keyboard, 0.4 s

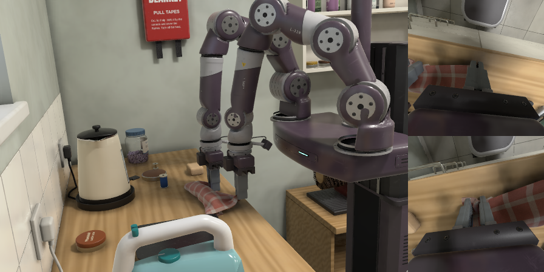R 1 463 1176, 1 100 0, 26 0 -96, 19. L 77 440 1043, -1 100 1, 27 1 -96, 3. Base. Camera 478, -2 25 97, 100 7 0

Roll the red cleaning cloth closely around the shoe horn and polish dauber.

R> r1 s2 x14 L> f1 x2
